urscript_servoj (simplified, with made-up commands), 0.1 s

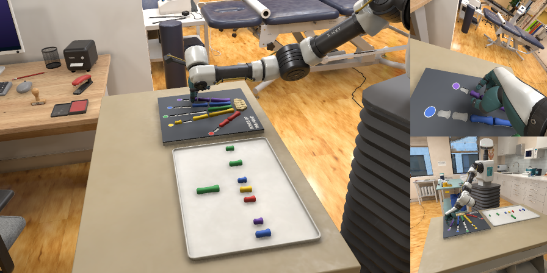R joints 29 42 59 -2 -97 112, 385 -686 833, 12 -12 -98, -67 -74 1, 13, tips 15 27 124, 15 66 126, 7 43 68, -10 41 60, -22 40 55. Torso joints 320. Base. Camera 957 502 1458, -39 -76 -52, -87 48 -6
servoj([0.5063, 0.7343, 1.0252, -0.0271, -1.6853, 1.9553])
rq_move(220)
set_thumb([0.015, 0.027, 0.124])
set_index([0.015, 0.066, 0.126])
set_middle([0.007, 0.043, 0.068])
set_ring([-0.010, 0.041, 0.060])
set_little([-0.022, 0.040, 0.055])
set_torso([0.320])
set_base([0.000, 0.000, 0.0000])

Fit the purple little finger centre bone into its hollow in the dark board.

servoj([0.5098, 0.7366, 1.0318, -0.0270, -1.6946, 1.9517])
rq_move(216)
set_thumb([0.015, 0.025, 0.124])
set_middle([0.007, 0.044, 0.072])
set_ring([-0.011, 0.041, 0.063])
set_little([-0.022, 0.040, 0.058])
